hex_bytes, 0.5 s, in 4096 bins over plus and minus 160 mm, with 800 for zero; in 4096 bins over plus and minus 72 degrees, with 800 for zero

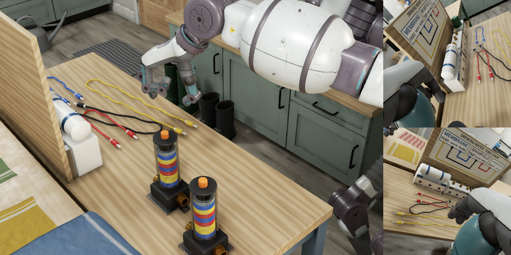R 76 514 1365, 0 100 0, -96 0 -29, 119, tips 21 -14 152, 30 130 154, 6 130 155. L -78 577 908, -1 100 0, 92 1 -40, 41, tips 23 -15 143, 23 -98 144, 9 -55 93. Camera 859, -3 59 81, 100 5 0

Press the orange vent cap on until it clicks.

7F67FC8008008008010008008008008008008008008008009F39EA58B800800801AD4800800800800800800800800800
